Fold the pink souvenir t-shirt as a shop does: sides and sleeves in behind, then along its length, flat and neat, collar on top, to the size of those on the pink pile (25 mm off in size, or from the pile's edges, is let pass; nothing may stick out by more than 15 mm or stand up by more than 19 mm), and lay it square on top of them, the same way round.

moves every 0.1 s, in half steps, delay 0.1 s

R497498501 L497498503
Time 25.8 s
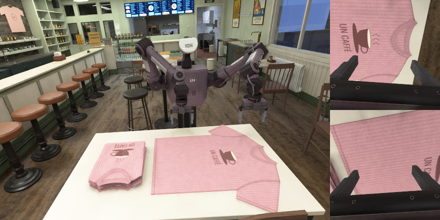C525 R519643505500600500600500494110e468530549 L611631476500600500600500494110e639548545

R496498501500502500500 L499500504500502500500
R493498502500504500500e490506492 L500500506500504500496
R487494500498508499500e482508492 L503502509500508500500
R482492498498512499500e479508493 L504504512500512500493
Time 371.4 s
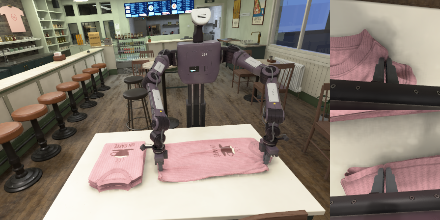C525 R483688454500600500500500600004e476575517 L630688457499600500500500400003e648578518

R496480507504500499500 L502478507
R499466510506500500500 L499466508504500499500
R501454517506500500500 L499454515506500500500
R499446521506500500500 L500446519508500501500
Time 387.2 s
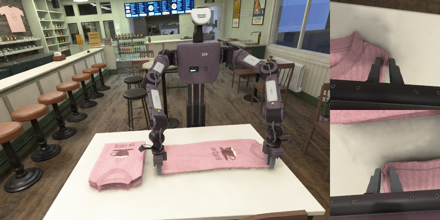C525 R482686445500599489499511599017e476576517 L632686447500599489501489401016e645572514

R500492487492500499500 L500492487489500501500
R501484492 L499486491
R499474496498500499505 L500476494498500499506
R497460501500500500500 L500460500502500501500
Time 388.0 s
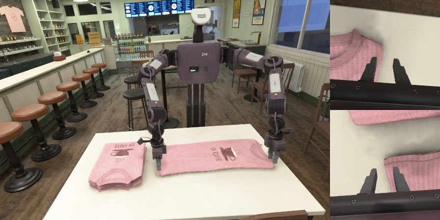C525 R482671444500599487499513599039e469568518 L632672445500599488501488401040e650564516

R506436532515500501505 L494436530513500500505e501466496
R508448528515500499500 L493448527515500501500
R505464523515500501500 L492464523515500501500
R504482514 L494480513
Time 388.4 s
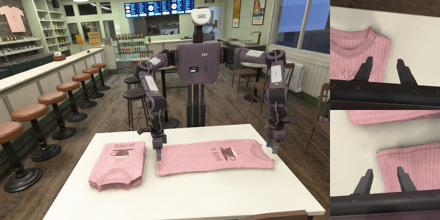C525 R484659449500600498499502600049e466560518 L630659451500600498501498400049e652556516

R502494507
hold
hold
R499498504 B500500501
B497501511
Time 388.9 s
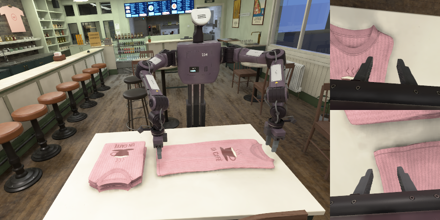C525 R484658450499600500499500600049e468559517 L630658452499600500501500400049e652555516

B492501527
R503496505500500500500 B487501544
R506494508 B483501556
B482501560
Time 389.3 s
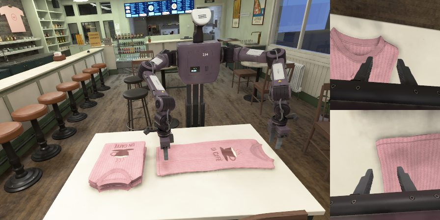C525 R495658447500600500492500600049e474559514 L641658460500600500508500400049e658555527

L501498504500500500500 B483501556
B486501546
B491501529
B497500511
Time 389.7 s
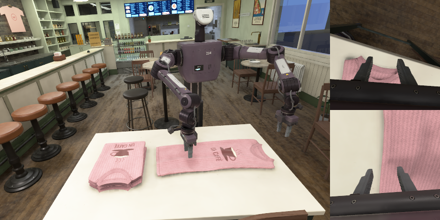C525 R524657448499600500475500597049e491559509 L665658485499600500525500403049e670555552

hold
hold
hold
hold
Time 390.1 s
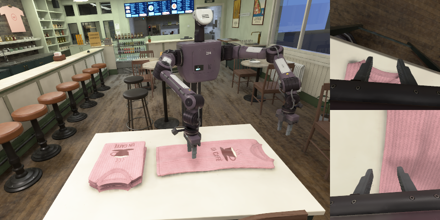C525 R526658447499600500473500596049e493559508 L666658486500600500526500404049e670555554

hold
hold
hold
hold
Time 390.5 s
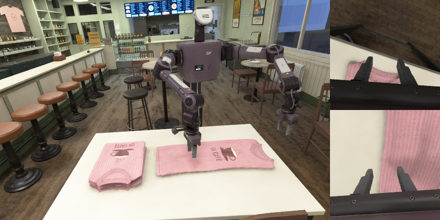C525 R526657448499600500473500596049e493559508 L667658487500600500527500404049e671555555

R499498504500498500500 L492498504500498500500
R498498506500496500500 L485498506500496500500
R497498508500492500500 L477496507500492500500
R499498508500490500500 L466498508500488500500
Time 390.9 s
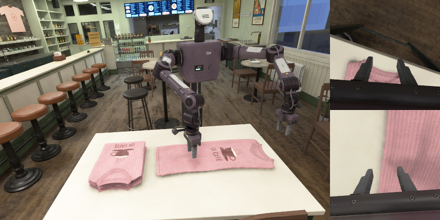C525 R526658447499600500472500596049e493559508 L665658487500600500528500404049e671555555

R501498509500486500500 L457500509500484500500
R503500509500482500503 L448500512500482500503
R504500512500480500500 L437500513500478500500
R506500513498476499500 L430500513500474500500
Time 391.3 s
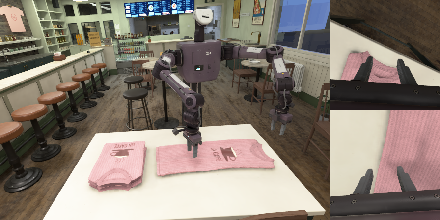C525 R527658449499600500462500592049e492558508 L656658489500600500539500408049e671556555

R508502513499474497500 L422500512500472500500
R510502516501474498500 L418502513500470500500
R511502516500472500500 L416504512500470500500e473508474
R512502515500472500500 L416504512500470500500
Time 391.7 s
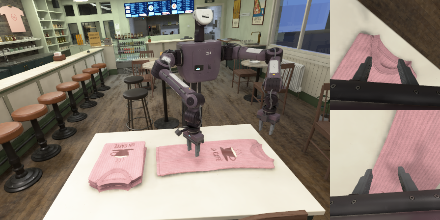C525 R529658451500600500445500584052e491557509 L640659491500600500557500418052e668558553

R514504515500472500500 L417504510500468500500
R515504518500472500503 L417504510500468500503
R515504518500472500500 L417504508500472500500
R516504516500472500500 L419506509497474501500
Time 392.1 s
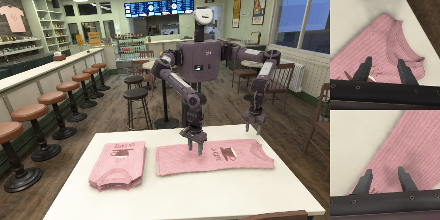C525 R532659454500600500428500570052e492556508 L621660493500600500575500434052e662561547

R519506519503472499500 L418506507496474501500
R521506520504474499500 L418506507497474501500
R523508518503474499500 L418508507497474503500e452516474
R525510519503472499500 L418510507495474503500
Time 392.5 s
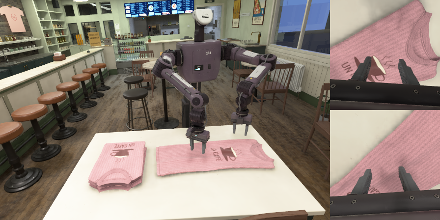C525 R536661457500600502415499553055e494556508 L603661494500600498587499450055e654566542

R529510520504472499500 L418510505496474501500
R531510521504474499500 L418510505497474501500
R534512520503472499500 L420512505497476501500
R534514520503472499500 L420514505496476501500
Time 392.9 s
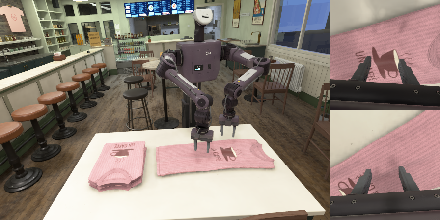C525 R542664461501600505406499534055e499557507 L585664495500600496595499469055e642570537

R534512520503474499500 L423512504496476501500
R534512520503476499500 L429512504497478503500
R532512517503480499500 L439510501497480503500e444510492
R529510516503482499500 L447510501497482501500
